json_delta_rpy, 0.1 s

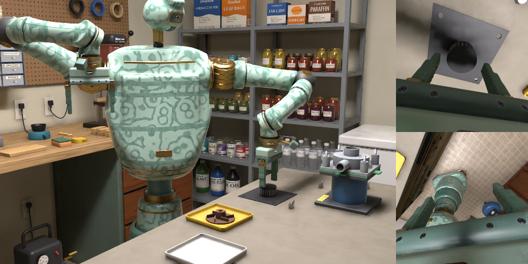R 362 -242 332, 0 0 -100, 0 -100 0, 110. L 294 343 57, -1 0 -100, 67 -74 -1, 78. Base. Camera 1687 -214 493, -96 21 -18, 22 98 0

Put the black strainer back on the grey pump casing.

{"left": {"position": {"x": 0.1, "y": -0.1, "z": -7.3}}}
